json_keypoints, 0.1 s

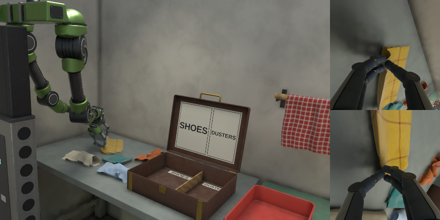R 489 7 832, 31 -35 -88, 59 -66 47, 0, tips 0 -10 146, 12 3 148, -12 3 146. L 661 164 832, 31 -34 -89, 60 -66 46, 0, tips 0 7 146, 12 -6 147, -12 -5 147. Base. Camera -783 -1378 1532, 80 56 -23, 58 -81 5
{"right": {"points": [451.3, 48.4, 937.8, 483.1, 13.1, 827.1, 494.8, -0.1, 836.5], "thumb": [0.0, -9.8, 145.9], "index": [11.5, 3.1, 147.6], "middle": [-11.5, 3.1, 146.5]}, "left": {"points": [623.8, 205.3, 938.5, 667.2, 157.8, 836.7, 655.2, 170.9, 827.5], "thumb": [0.0, 7.1, 146.1], "index": [11.5, -5.9, 147.4], "middle": [-11.5, -5.3, 146.7]}, "base": [0.0, 0.0, 0.000]}

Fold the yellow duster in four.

{"right": {"points": [438.4, 61.6, 921.4, 470.7, 24.9, 811.4, 482.4, 11.8, 821.0], "thumb": [0.0, 6.0, 138.5], "index": [11.5, -9.7, 141.4], "middle": [-11.5, -6.5, 141.2]}, "left": {"points": [611.4, 219.3, 922.3, 656.2, 170.4, 821.8, 644.3, 183.3, 812.2], "thumb": [0.0, -8.7, 138.1], "index": [11.5, 6.9, 141.7], "middle": [-11.5, 5.5, 141.9]}, "base": [-0.1, 0.0, 0.000]}
